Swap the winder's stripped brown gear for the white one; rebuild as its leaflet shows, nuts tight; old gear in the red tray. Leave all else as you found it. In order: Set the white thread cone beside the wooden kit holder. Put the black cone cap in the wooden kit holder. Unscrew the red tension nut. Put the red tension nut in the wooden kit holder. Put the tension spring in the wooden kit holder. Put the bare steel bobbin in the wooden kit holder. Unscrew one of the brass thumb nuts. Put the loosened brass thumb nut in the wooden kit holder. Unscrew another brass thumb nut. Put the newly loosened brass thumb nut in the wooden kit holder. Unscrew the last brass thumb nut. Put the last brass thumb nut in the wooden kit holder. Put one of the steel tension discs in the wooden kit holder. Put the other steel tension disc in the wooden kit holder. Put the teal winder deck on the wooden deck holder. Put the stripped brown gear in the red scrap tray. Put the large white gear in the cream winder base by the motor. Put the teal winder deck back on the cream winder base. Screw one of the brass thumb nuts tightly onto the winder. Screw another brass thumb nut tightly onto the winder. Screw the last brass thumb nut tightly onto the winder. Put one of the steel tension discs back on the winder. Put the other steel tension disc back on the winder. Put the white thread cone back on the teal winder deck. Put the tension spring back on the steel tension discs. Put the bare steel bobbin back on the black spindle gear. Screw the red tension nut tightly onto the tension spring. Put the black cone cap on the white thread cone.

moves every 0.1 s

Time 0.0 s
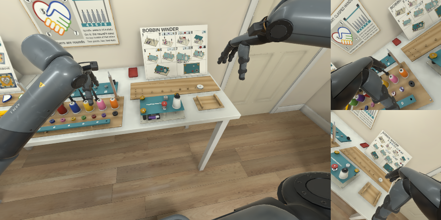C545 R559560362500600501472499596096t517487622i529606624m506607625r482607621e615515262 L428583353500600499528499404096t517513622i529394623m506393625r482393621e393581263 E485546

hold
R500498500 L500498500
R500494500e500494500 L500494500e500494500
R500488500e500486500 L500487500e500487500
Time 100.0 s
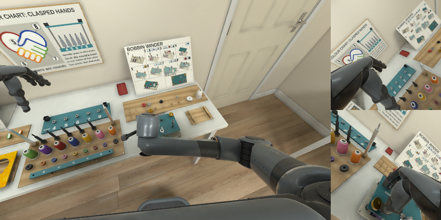C551 R472645332500600500466500594044t506512623i526572625m506572625r487541566e570605290 L391580327500600500511500401096t517513622i529394623m506393625r482393621e382588233 E495552

R481498493t507515499
R484499485t512513500 L497501499
R490499479t513506501 L497501497
R502501480t511496502
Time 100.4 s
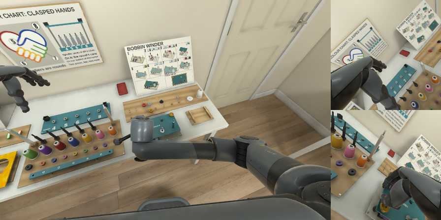C551 R469644326500600500465500594022t518533621i526572625m506572625r487541566e568606290 L391581327500600499511499401096t517513622i529394623m506393625r482393621e384588232 E495552

R514502489t506490502
R520501500t503491502 L504498501
R518501510t500492501
R512502516t497496501 L502500503
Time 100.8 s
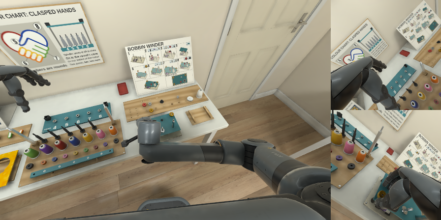C551 R475644327499600500466500594041t523515624i526572625m506572625r487541566e573606289 L392580327500600500511500401096t517513622i529394623m506393625r482393621e383588233 E495552

R502500519t496502500
R493500517t496508499
R484500510t499512499e486497509 L498501501
R480499501t503513499 L498501500
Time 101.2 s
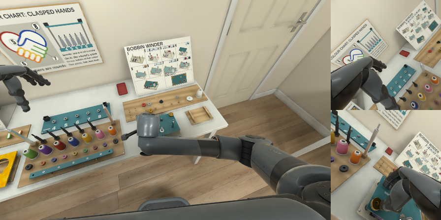C551 R473644332500600500466500594036t511519623i526572625m506572625r487541566e571605290 L391580327500600499511500401096t517513622i529394623m506393625r482393621e382588233 E495552

R481499492t505509499
R485499484t508503500 L498500498
R496500481t504497501
R507500485t501495501
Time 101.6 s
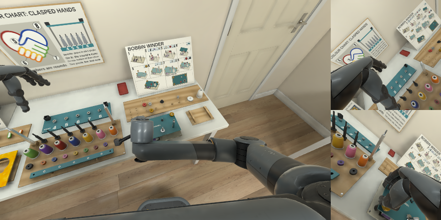C551 R470644326500600500466500594029t520527623i526572625m506572625r487541566e568606290 L392580327500600500511500401096t517513622i529394623m506393625r482393621e383588233 E495552

R515500493t499495501
R518500501t497495501
R516500509t495498500
R510501516 L501500501
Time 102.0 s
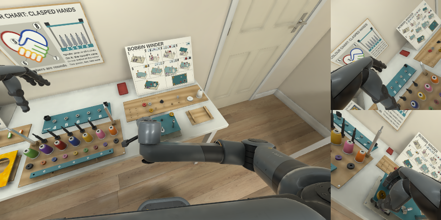C551 R476644327500600500466500594039t516517624i526572625m506572625r487541566e573606289 L392580327500600500511500401096t517513622i529394623m506393625r482393621e383588233 E495552

R501501518t497504499e500494507
R492500515t500506499 L499501501
R484500509t502506500
R481499500t504505500
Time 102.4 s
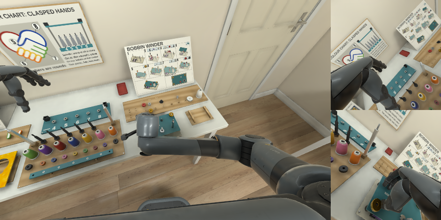C551 R472644332500600500466500594032t511524623i526572625m506572625r487541566e571604291 L391580327500600499511499401096t517513622i529394623m506393625r482393621e383588233 E495552

R482499490t506503500
R488500484t507497501
R497500482t504492502 L500499498
R508501485t502491502
